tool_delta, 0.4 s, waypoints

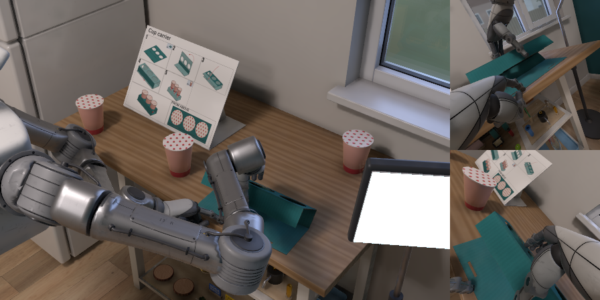R 55 1023 1201, 0 100 1, 20 -1 98, 104, tips 9 -10 133, 25 110 135, 6 112 135, -12 113 131. L -80 1126 1133, 35 94 0, -79 30 -54, 0, tips 27 -85 102, 32 -123 129, 5 -43 70, -11 -41 63. Base. Camera 1108, 0 59 80, 100 0 0

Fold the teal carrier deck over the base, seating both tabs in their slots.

R510478505500500500497t500500500i501491502m501500500r500500500 L496504508495498499500t500500500i493529507m500500500r500500500 B500500500
